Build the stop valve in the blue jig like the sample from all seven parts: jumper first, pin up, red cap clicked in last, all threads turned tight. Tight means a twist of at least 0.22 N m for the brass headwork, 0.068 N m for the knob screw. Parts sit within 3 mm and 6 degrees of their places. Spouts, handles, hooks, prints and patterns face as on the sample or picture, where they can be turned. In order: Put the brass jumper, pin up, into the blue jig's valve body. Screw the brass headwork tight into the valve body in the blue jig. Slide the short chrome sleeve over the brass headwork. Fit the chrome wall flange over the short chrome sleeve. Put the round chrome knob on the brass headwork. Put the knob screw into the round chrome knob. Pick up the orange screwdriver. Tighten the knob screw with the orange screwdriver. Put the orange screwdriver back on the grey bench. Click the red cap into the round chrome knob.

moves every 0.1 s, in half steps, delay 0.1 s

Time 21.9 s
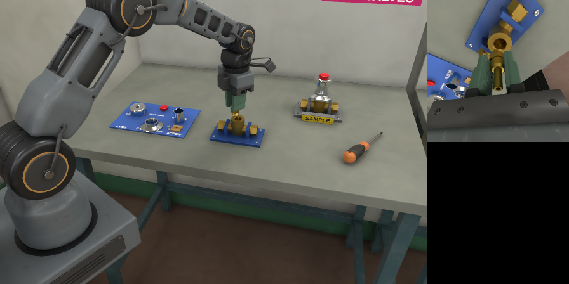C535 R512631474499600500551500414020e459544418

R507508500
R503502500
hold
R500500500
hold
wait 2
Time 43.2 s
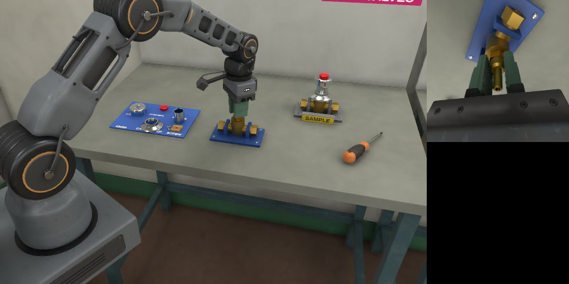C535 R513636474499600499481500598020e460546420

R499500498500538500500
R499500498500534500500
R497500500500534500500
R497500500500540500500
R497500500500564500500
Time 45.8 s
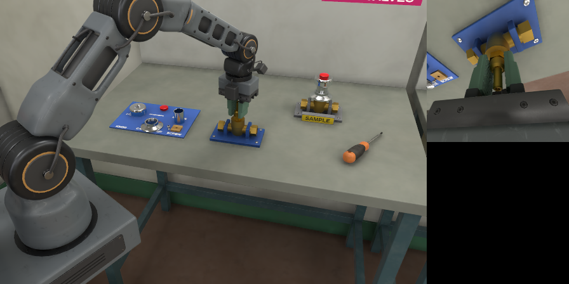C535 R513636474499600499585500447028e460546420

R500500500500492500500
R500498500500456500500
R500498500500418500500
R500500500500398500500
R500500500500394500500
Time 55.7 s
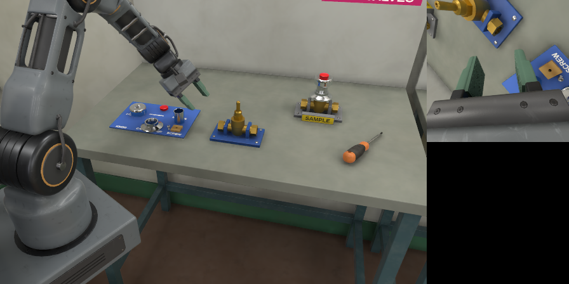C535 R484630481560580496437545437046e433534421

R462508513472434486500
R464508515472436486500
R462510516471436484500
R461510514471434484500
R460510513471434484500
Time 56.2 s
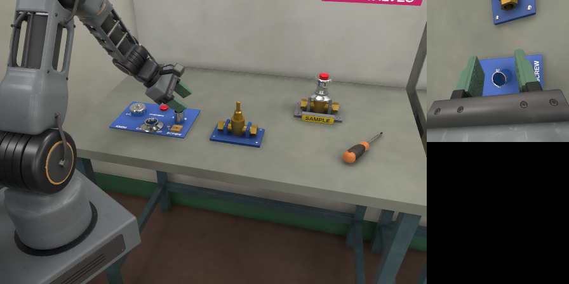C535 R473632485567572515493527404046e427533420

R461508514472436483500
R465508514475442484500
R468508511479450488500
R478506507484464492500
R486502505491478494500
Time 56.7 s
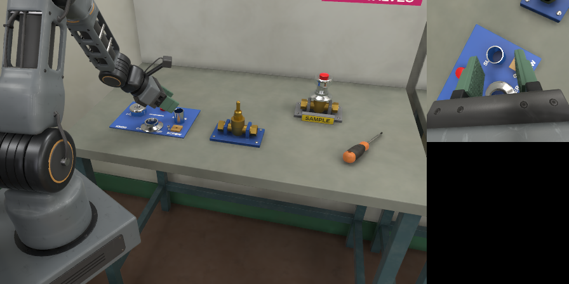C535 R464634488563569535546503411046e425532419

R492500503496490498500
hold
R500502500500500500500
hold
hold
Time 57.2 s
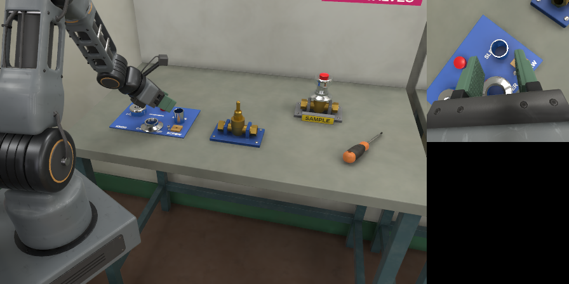C535 R462635489562569537552499415046e424532419

R508506504
R519516508
R529528516
R536536521
R533536518
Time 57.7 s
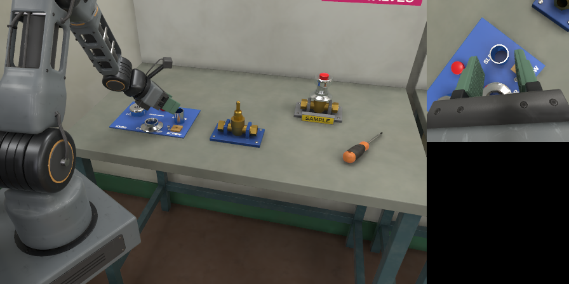C535 R468640492562569537552499415046e428536424

R525528514
R513518508
R506512505
hold
hold
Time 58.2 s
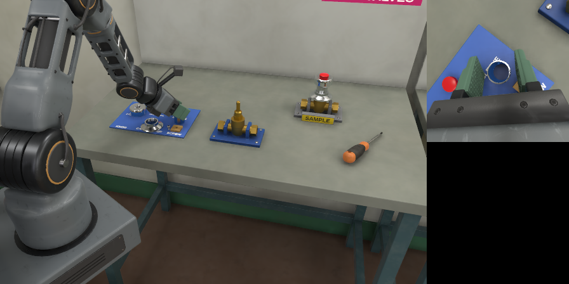C535 R472645494562569537552499415046e430539428

hold
R502500499500500500481
hold
R500500500
hold
hold
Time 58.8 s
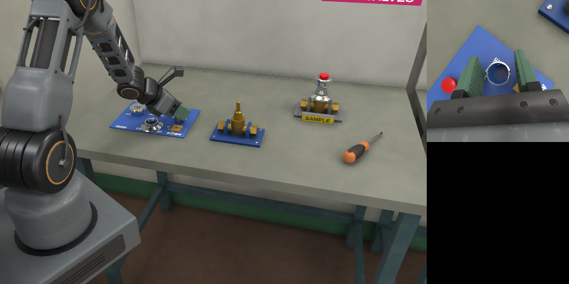C535 R472645494562569537552499415043e430539428

hold
hold
R500500500500500500494
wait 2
R500496500
R502490499
R502480499
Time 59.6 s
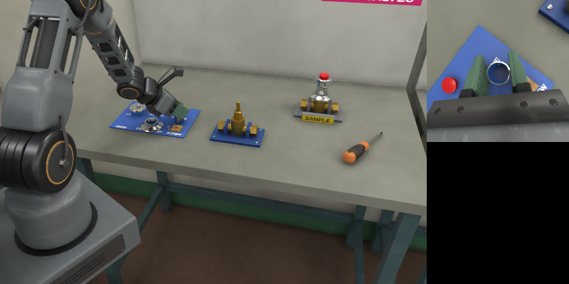C535 R472644494562569537552499415030e430539428

R505472496500502500500
R517462492499504498500
R532452486499508498500
R550444477500512497500
R564438469500516497500
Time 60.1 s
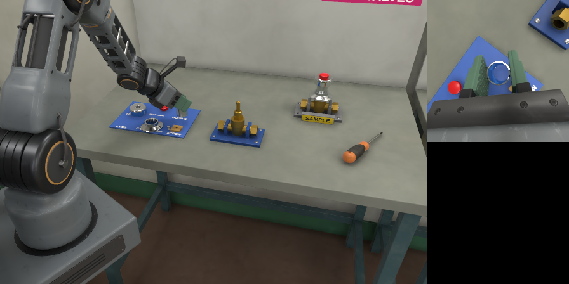C535 R477635492564569534548499412030e431534421

R575440463499520498500
R580442463499520498500
R581446461499520498500
R584448462500520500500
R584458462501520502500
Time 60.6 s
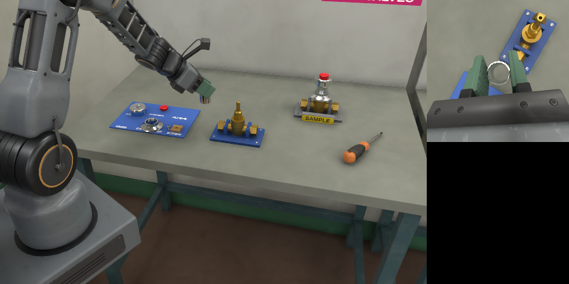C535 R497620483570568522532498405030e436529412

R581466464501518502500
R567482469501514502500
R552500476500512500500
R529520486
R514534495
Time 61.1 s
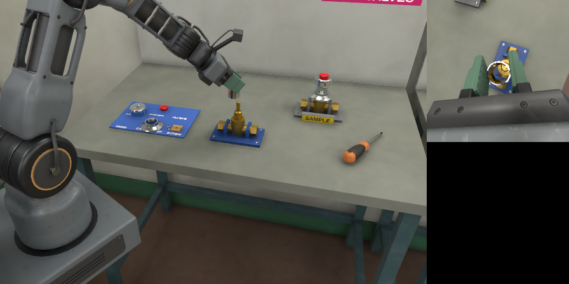C535 R515615475571569513519499402030e441530411

R503538498
R500536500
R500526500
R500516500
R500506500
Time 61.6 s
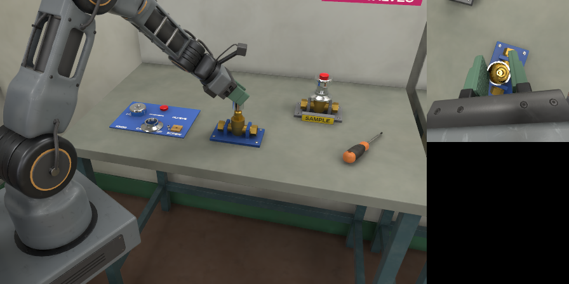C535 R516624474571569513519499402030e444533414

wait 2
R500500500
hold
R498502501
R498506501
R500508500
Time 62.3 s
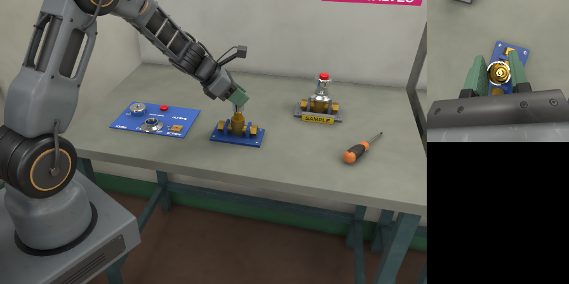C535 R516624475571569513519499402030e444534415

R500510500
R500510500
R500510500
R500510500
R500510500
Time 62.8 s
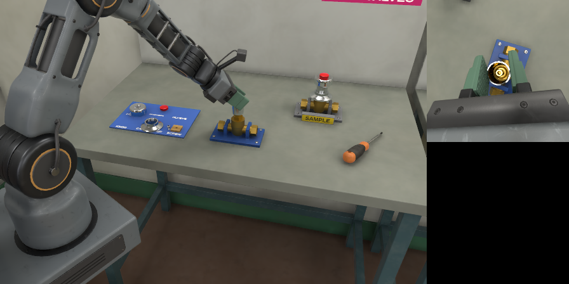C535 R516627475571569513519499402030e445535416

R500510500
R500510500
R500512500
R500510500
R500510500
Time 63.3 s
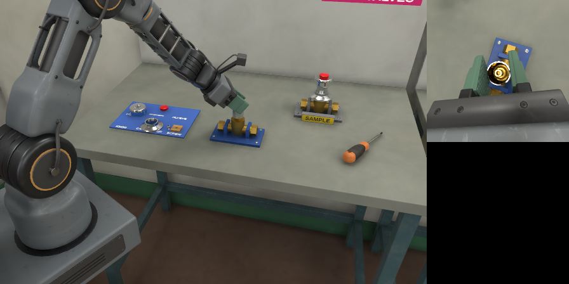C535 R516630475571569513519499402030e446536417

R500510500
R500510500
R500510500
R500512500501500502500
R501500502500500500500
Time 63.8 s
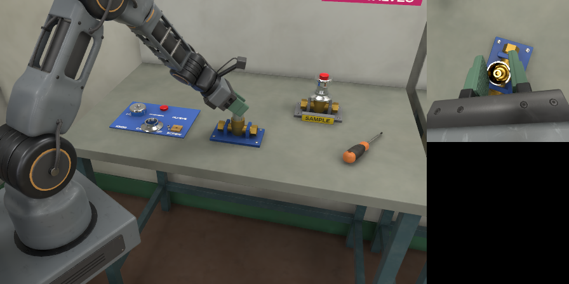C535 R516632475571569513519499402030e447537418

R500500500
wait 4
R500500500500500500511
hold
hold
hold
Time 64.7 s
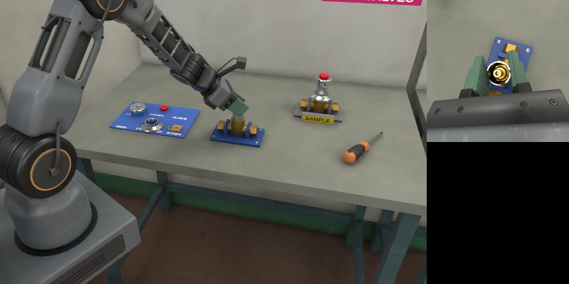C535 R516632475571569513519499402034e446537418

hold
hold
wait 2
R500494500
R500484500
R500468500
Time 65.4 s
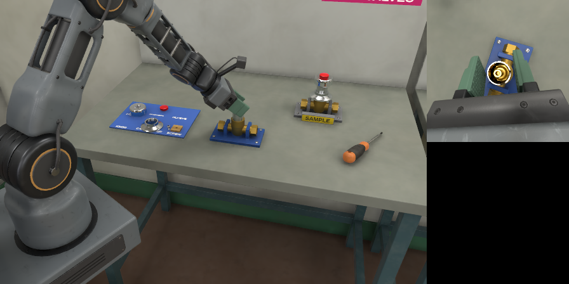C535 R516630475571569513519499402041e446536417

R497456500
R487448500498498501500
R474446502498496501512
R451450504500490500500
R430460507500486500500
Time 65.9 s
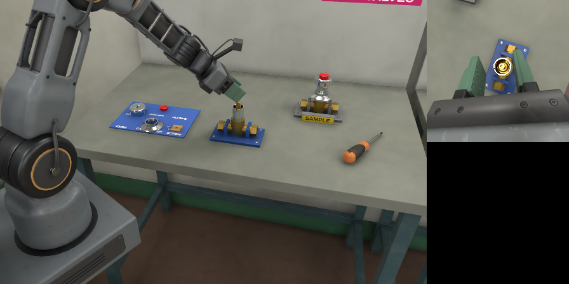C535 R508616475571569517524499403041e439529410

R412474509498482501500
R403488511498480501500
R398502511500480500500
R397512513500480500500
R397522513500480503500
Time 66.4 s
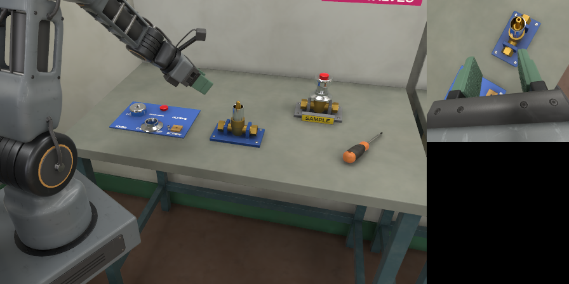C535 R485614477567569527539498408053e428524403

R398528511500480503500
R401538512501480502500
R404546512501480502500
R406554511500482503500
R410558510498482501500
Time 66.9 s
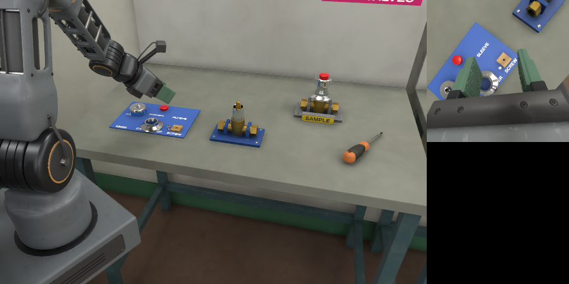C535 R458624480560570539555499416053e422524405

R423558511500484500500
R436552508501488502500
R455540504501492502500
R474524502501494502500
R488512501
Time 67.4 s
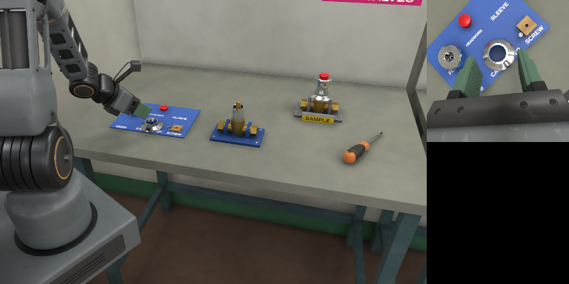C535 R443636481556570545563499422053e417528414

hold
hold
hold
R508506507
R515516514
R526530521
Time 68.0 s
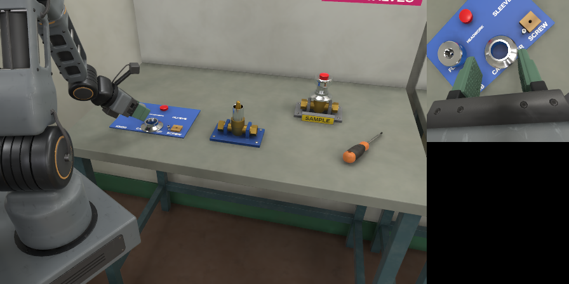C535 R444638483556570545563500423053e418530416

R532536523
R530536523
R522530516
R513520510
R506510505
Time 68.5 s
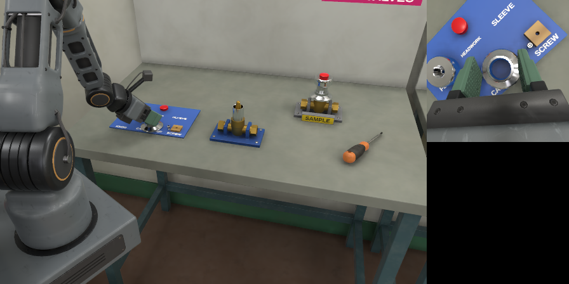C535 R451647488555570545563500422053e421536425

R501504502
hold
R500500500
hold
R500500500500500500460
R500500500500500500460
R500500500500500500460
hold
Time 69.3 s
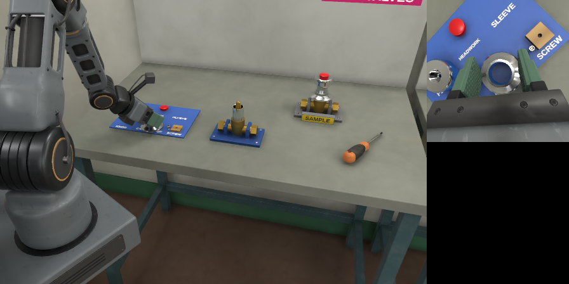C535 R451647488555570545563500422048e421536426

R500500500500500500460
R500502500500500500490
R502502499500500500490
R502502499500500500490
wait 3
R500502500
hold
hold
R500498500
R500492500
R502482499
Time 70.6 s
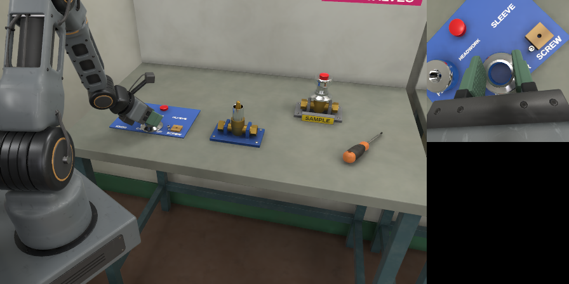C535 R451646488556570545563499423039e421536425

R506472498
R519460496499504498500
R536452491499510498500
R558446487499514498500
R574444485499518496500
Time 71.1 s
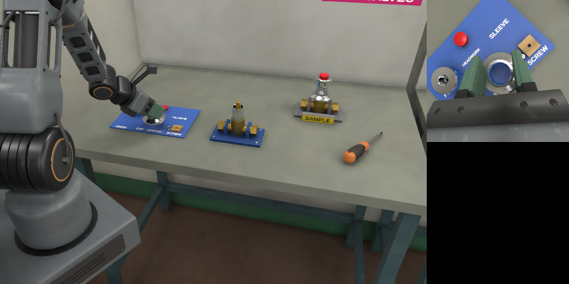C535 R456637487558570542560499420039e423530417

R584446482499520496500
R590448480499522498500
R596452478499524498500
R599456475499524498500
R600462477500522500500
